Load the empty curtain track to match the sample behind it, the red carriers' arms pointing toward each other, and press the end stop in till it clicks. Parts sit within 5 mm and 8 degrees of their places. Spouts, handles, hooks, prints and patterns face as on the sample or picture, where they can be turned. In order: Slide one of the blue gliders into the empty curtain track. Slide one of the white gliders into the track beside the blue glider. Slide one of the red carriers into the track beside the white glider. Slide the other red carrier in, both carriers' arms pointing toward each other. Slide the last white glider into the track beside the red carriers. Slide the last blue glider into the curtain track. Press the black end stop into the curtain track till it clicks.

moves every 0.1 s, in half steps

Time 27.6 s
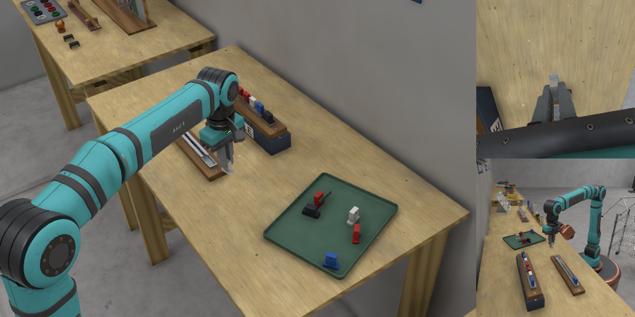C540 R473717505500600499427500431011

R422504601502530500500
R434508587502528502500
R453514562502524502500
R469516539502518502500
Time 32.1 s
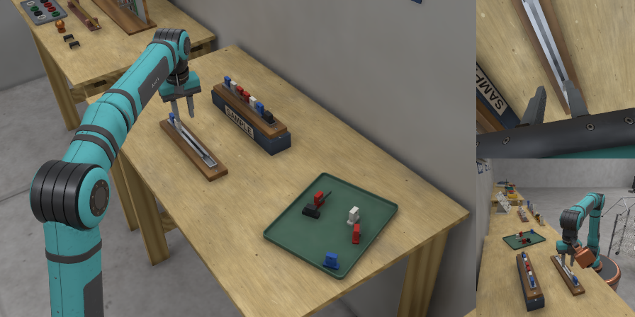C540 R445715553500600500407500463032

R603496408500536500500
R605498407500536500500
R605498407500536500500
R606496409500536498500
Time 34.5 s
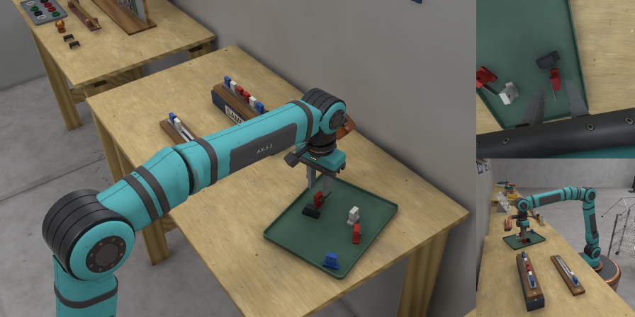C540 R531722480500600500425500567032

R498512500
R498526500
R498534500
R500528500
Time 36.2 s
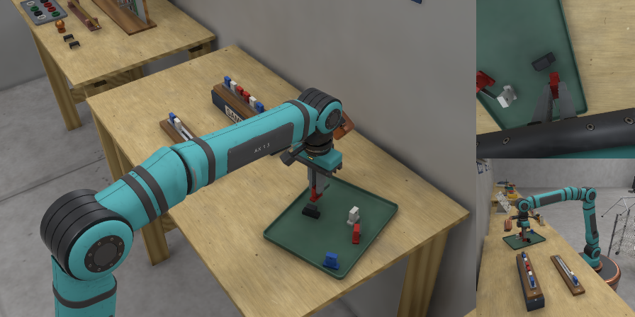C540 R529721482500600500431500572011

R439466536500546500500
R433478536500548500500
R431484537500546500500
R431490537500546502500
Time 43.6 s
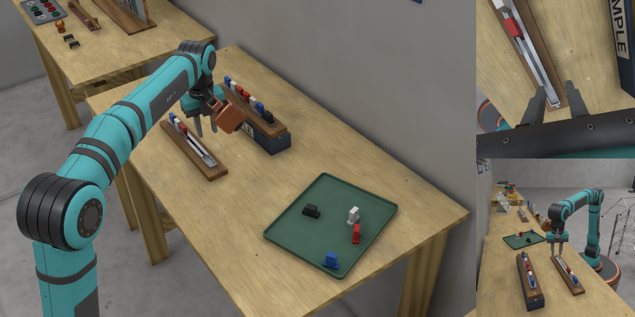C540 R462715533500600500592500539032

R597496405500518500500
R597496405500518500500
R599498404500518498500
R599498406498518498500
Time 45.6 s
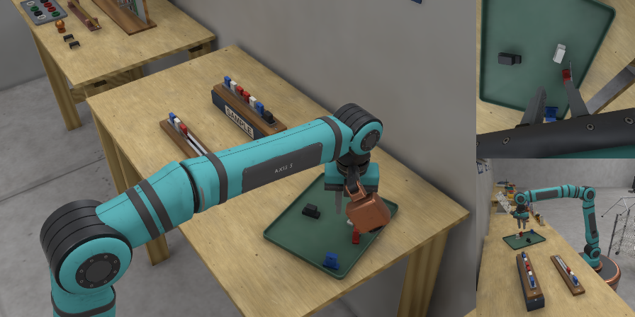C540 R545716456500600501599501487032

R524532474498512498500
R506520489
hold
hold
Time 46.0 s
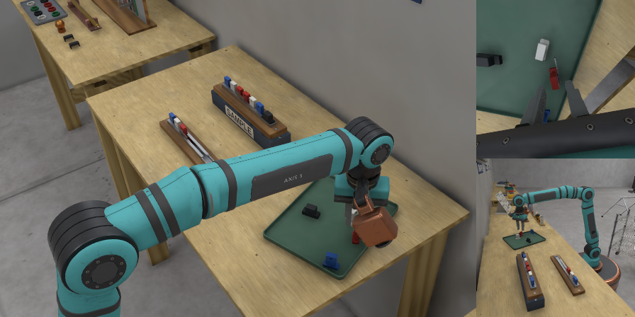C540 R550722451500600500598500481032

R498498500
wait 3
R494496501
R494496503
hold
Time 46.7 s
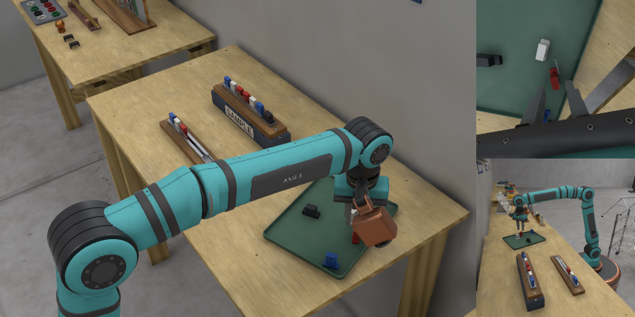C540 R550722451500600500598500481032

hold
hold
R496514501
R496528501
R496536501
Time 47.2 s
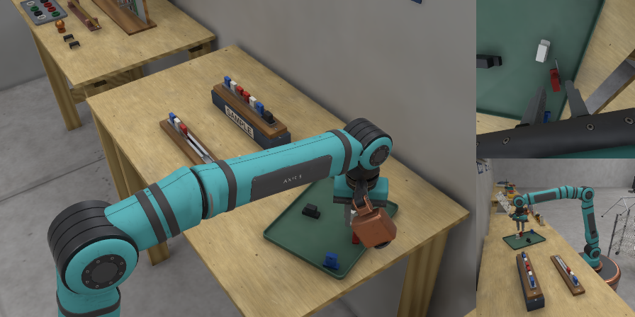C540 R550724451500600500598500481032

R498528498
R498514498
hold
hold
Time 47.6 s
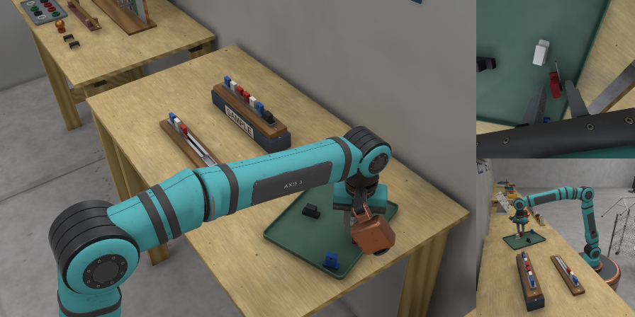C540 R550728451500600500598500481032

R498498500500500500468
hold
hold
hold
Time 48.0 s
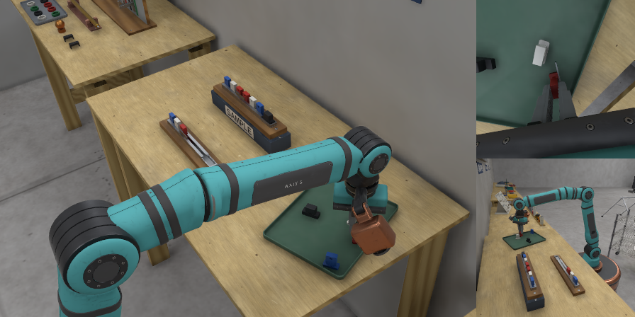C540 R550728451500600500598500481011

R496494501
R496478501
R494458503
R483432511
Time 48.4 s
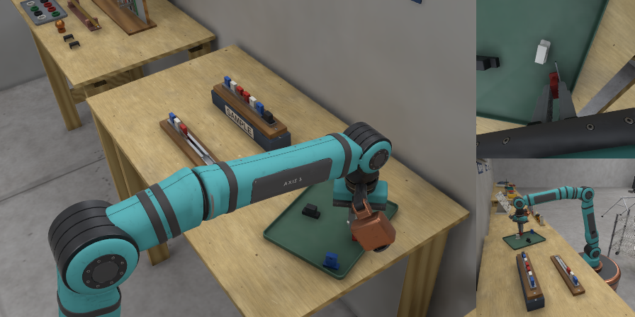C540 R549724452500600500598500481011

R467420523
R440428545500496500500
R418448563502490500500
R402472575502484500500
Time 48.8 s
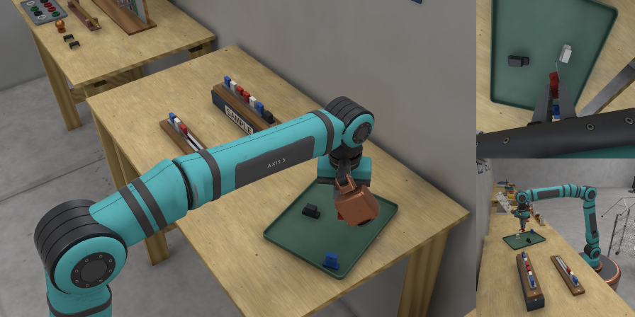C540 R539713460500600500599500484011

R398484578500480500500
R396490578500476500500
R399494580500474502500
R397496580502474502500
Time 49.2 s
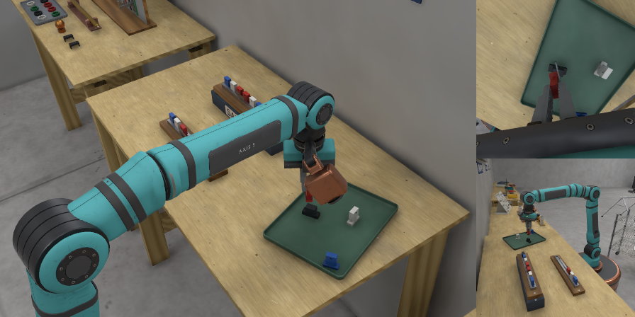C540 R522712473500600499600500498011

R396498578502474502500
R396498578500476500500
R398498578500474500500
R399498580500476500500
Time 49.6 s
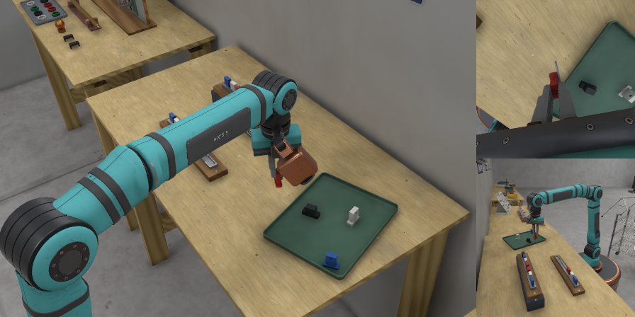C540 R504712487501600499599499513011

R398498578502474502500
R398498578502476502500
R398498578502474502500
R398496578500474502500
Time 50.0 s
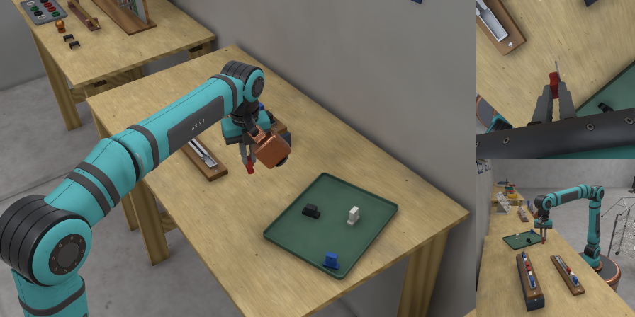C540 R487712501500600500596500528011

R398498578500474500500
R398500578500476500500
R400504576502476500500
R409514570502476502500
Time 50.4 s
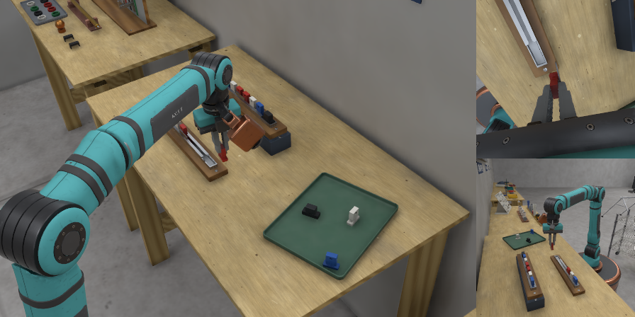C540 R469713514501600500591499542011

R422524560500476502500
R447532540500478502500
R471532523500484502500
R489522506502490502500
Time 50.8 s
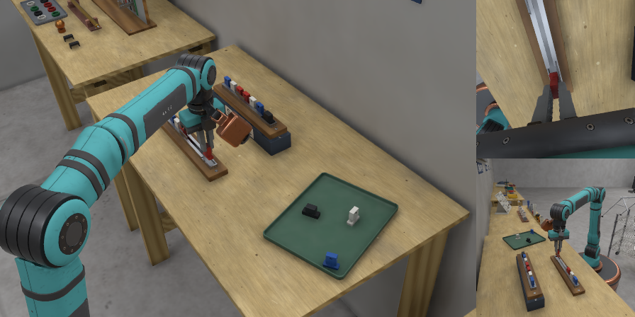C540 R460718521500600500585500553011

hold
hold
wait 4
R503496495
hold
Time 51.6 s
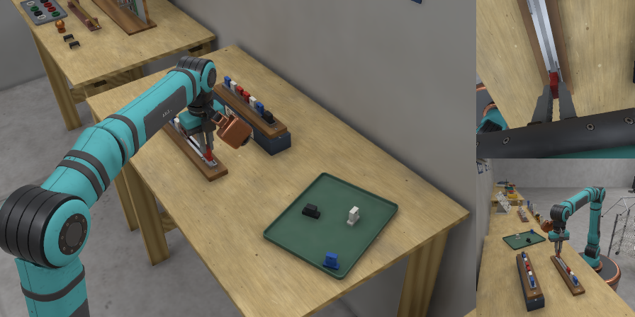C540 R460719521500600500585500553011

hold
hold
hold
R499506496
R499514496
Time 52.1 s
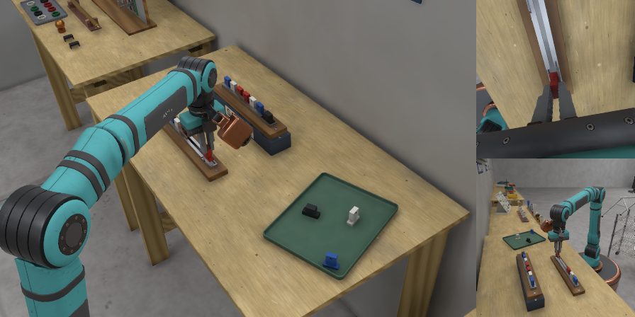C540 R461720521500600500585500553011

R499520496
R500520498
R500514498
R498508500
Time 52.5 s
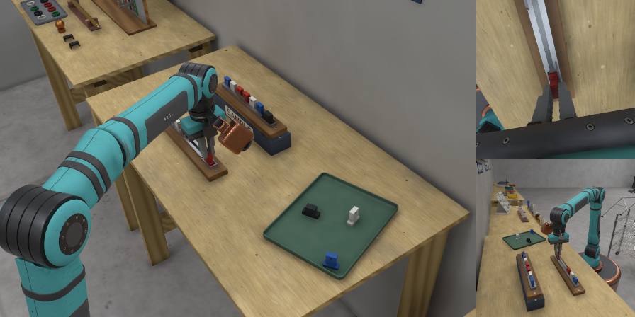C540 R461723521500600500585500553011

R493500507
R487498518
R479498534
R471498547
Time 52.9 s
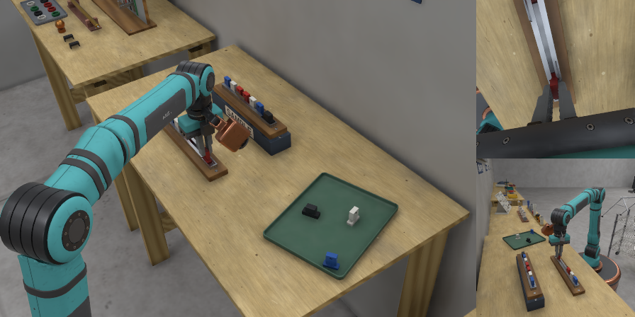C540 R458724525500600500585500553011

R464496556
R462498558500500500500
R462496558
R462498556
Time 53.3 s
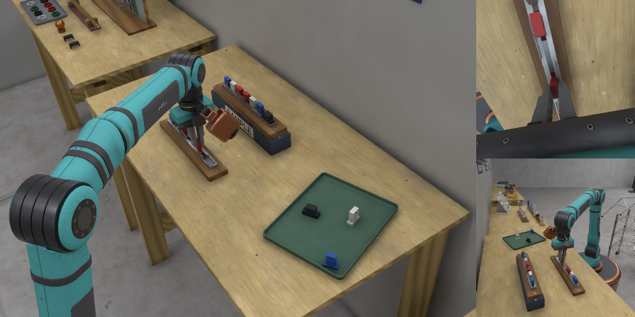C540 R452723535500600500585500553011

R464496554
R467496549
R473496538
R482498527
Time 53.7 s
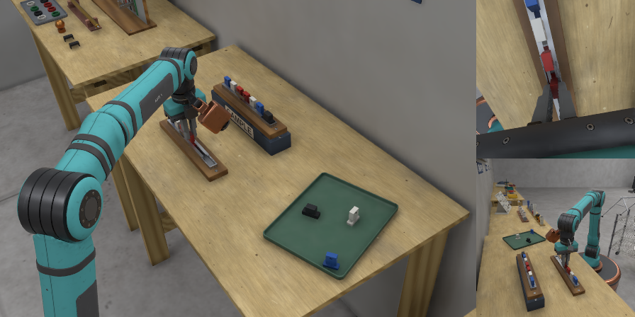C540 R447724543500600500585500553011

hold
R497498505
hold
hold
R499496496500500500521
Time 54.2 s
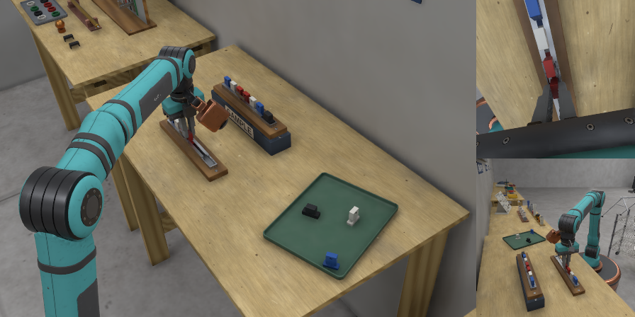C540 R445724545500600500585500553011

hold
hold
R502498498
R505490495500492500500
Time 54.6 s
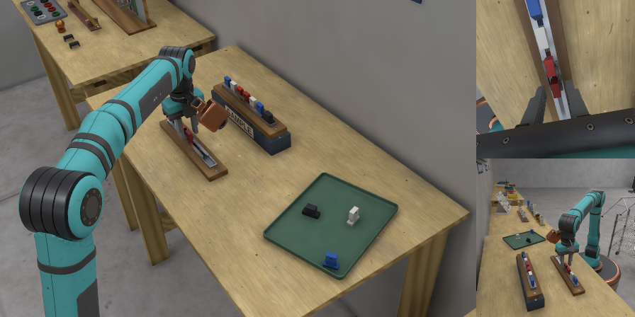C540 R445723545500600500585500553032

R513474490500476500500
R530462473500462500500
R558460453500454500500
R583470433500452500500
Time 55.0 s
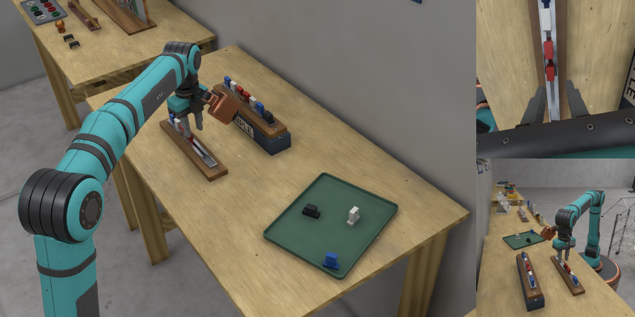C540 R452718541500600500571500570032

R601482420502452500500
R608490413502452500500
R610496411500452500500
R610496411500454498500
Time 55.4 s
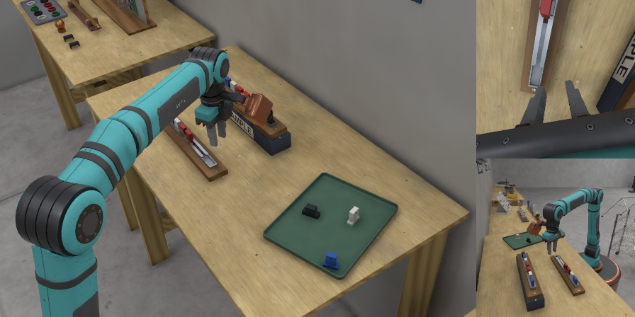C540 R470717526499600500548500588032

R610498413500454498500
R610498413500454498500
R612498412500452498500
R612496412500452498500
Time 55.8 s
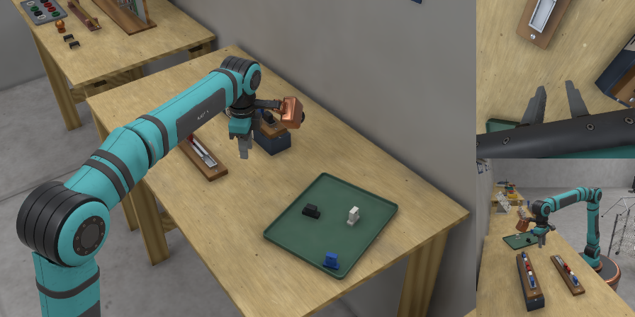C540 R490717512500600500521500598032

R610498411500452498500
R610498413500452500500
R610498413500452500500
R610498413500452500500
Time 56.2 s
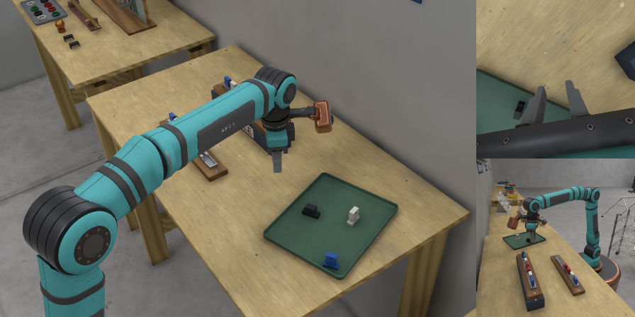C540 R509717497499600500492500600032

R610498413500454498500
R608498413500454498500
R608496413500454498500
R608498413500452498500
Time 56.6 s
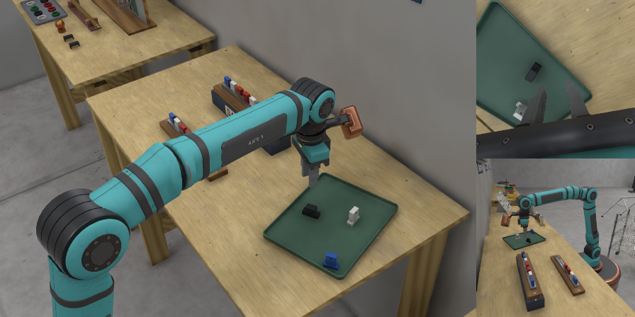C540 R528717482499600500465500594032

R608498413500452498500
R603504420500452498500
R592512427500452500500
R570518443500452500500
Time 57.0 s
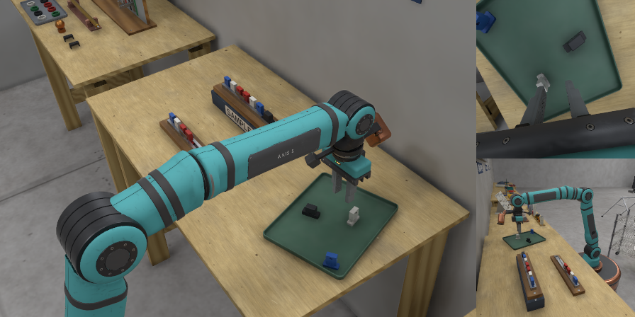C540 R544718470500600500442500582032

R545524463500452500500
R521522481500462498500
R507512493500476498500
hold
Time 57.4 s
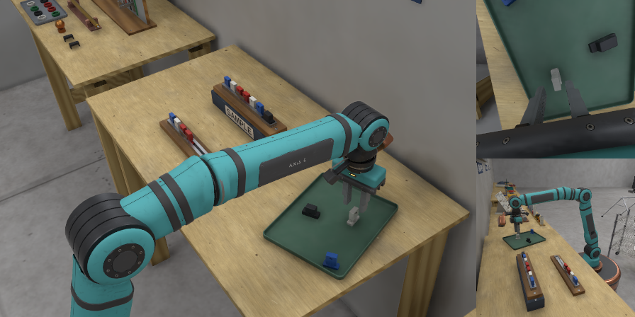C540 R551722465500600500424500565032

hold
hold
R498498500
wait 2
R496498503
R494498503
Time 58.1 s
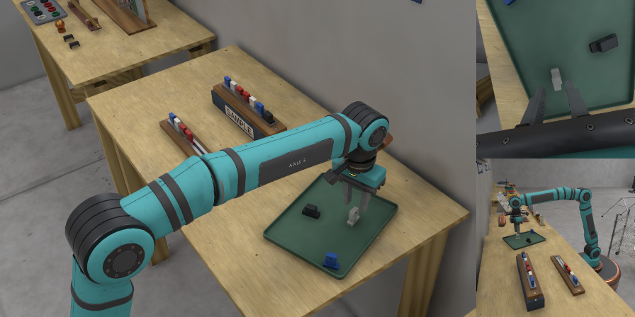C540 R551722465500600500424500565032

hold
hold
hold
R498516498
R498532498
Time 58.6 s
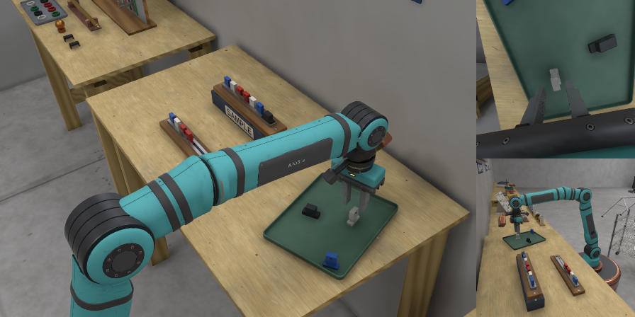C540 R550723465500600500424500565032

R498542498
R498534500
R498520500
hold
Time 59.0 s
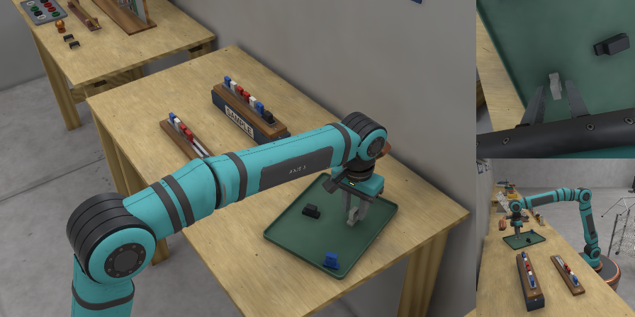C540 R550729465500600500424500565032

hold
R496496499500500500468
hold
hold
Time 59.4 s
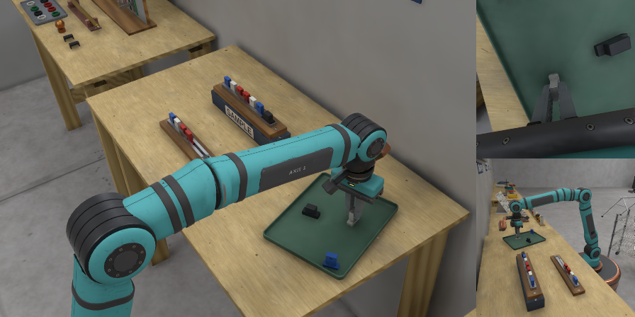C540 R550730465500600500424500565011

hold
R498494500
R498480500
R493460505
R466444519500492500500
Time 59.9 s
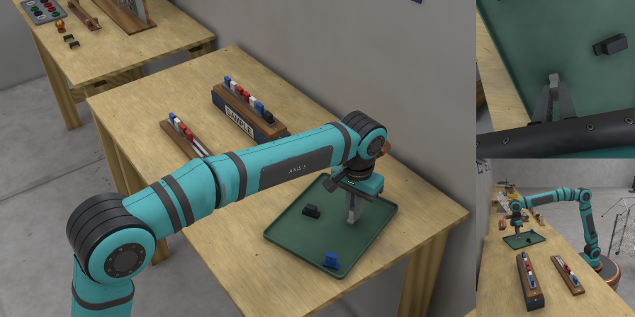C540 R550727465500600500424500565011

R437438538500484500500
R405448557500470500500
R389464569500462500500
R381480572500456500500
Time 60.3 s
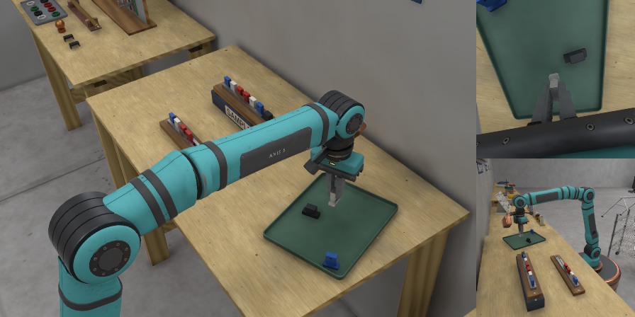C540 R537718474500600500415500553011

R380490575500454500500
R380496575500454500500
R378498575500452502500
R378498575500454502500
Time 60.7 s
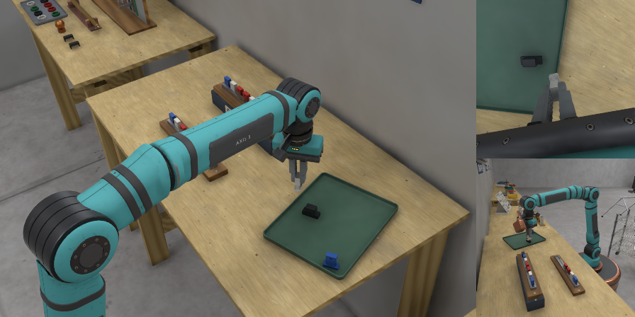C540 R517717487501600500404501528011

R378498575500452502500
R378498575502454502500
R380498575502452502500
R380498575500454502500
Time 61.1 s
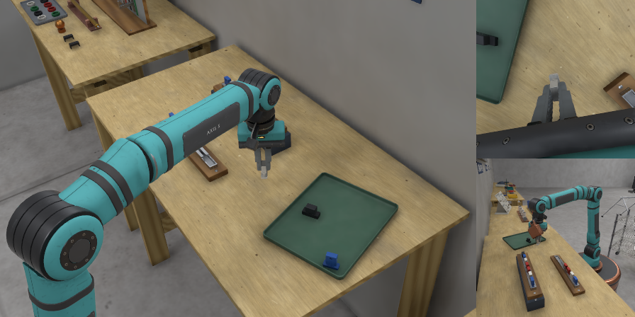C540 R496717499500600500400500500011

R380498575500454500500
R380500575500454500500
R381500572502452502500
R391504567500452502500
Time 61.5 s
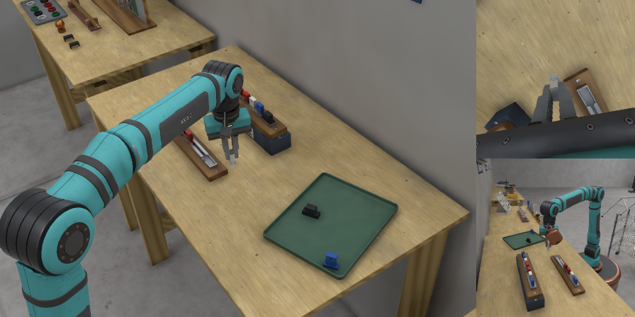C540 R475717512501600500404501472011

R406508559500454502500
R432514543500462502500
R457516527500470502500
R479510511
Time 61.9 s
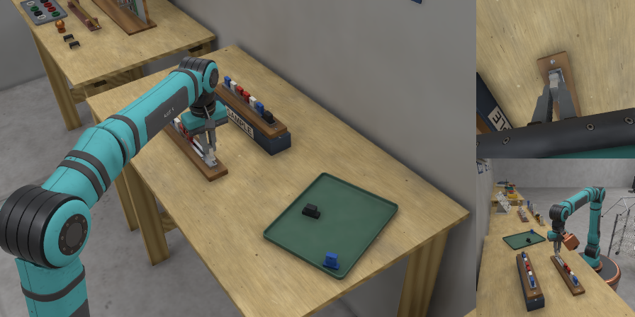C540 R461720521500600499414500450011

hold
R498498498502498500500
hold
hold
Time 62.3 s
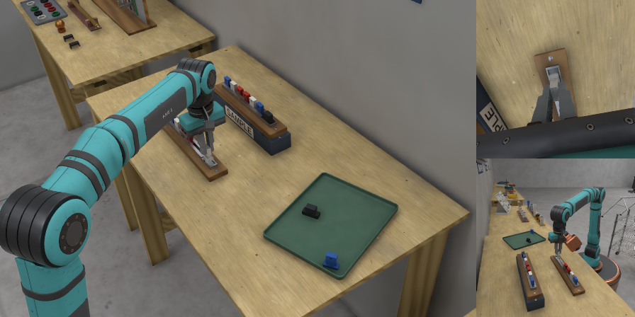C540 R460720522500600500416500446011

R501506496
R502516498
R502522498
R500520498
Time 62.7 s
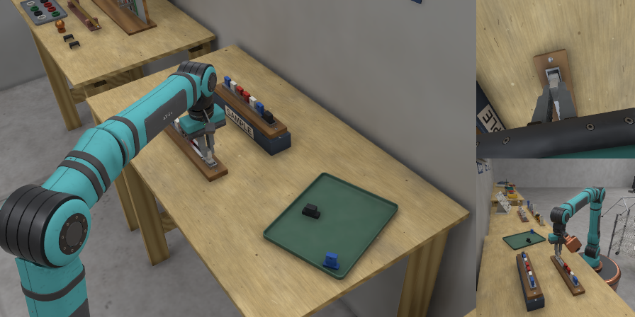C540 R460723521500600500416500446011

R500512498
R498506500
R493502507
R486500516
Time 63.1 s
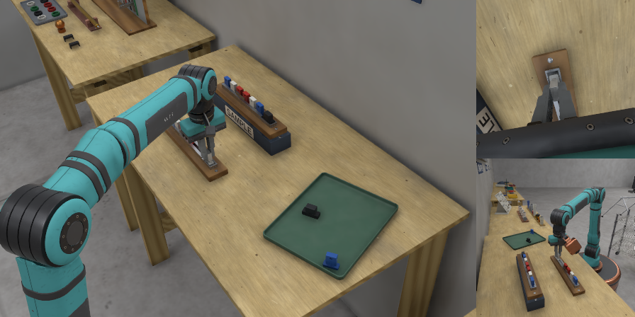C540 R460725522500600500416500446011

R480498529
R473498538
R470498545
R469498547
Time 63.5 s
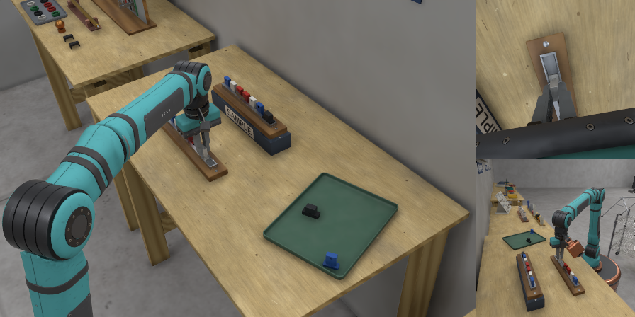C540 R456725528500600500416500446011

R471498547
R472498545
R477498536
R483498525
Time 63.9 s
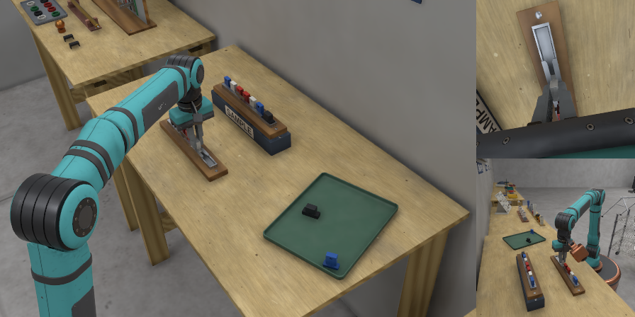C540 R451725536500600500415500447011

R490498512
hold
hold
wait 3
R503498495
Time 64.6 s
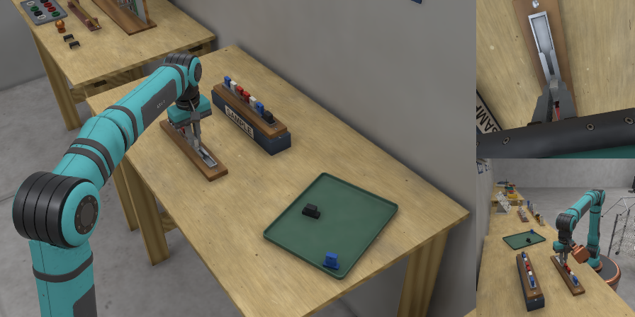C540 R450725538500600500416500446011

hold
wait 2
R499498496
hold
R499498496500500500521
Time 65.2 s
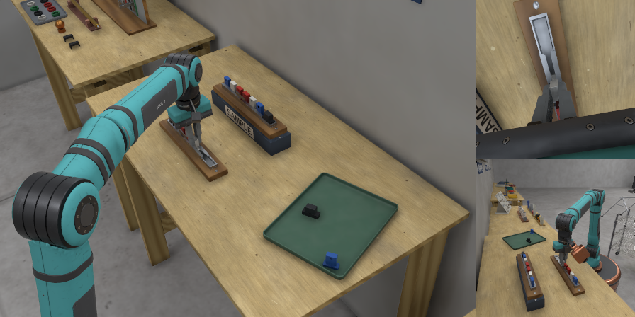C540 R450725538500600500416500446011

hold
hold
hold
R502492498
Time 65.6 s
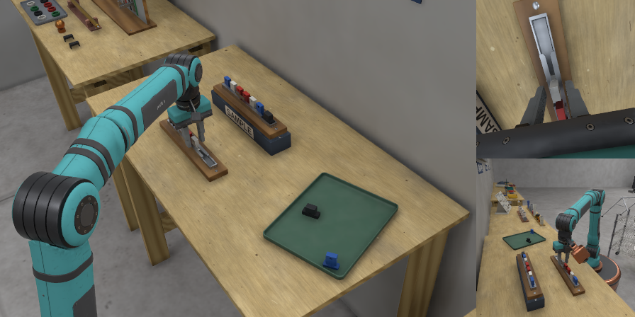C540 R450725538500600500416500446032

R503478493500498500500
R510460486500494500500
R525444464500490500500
R546438441500488500500
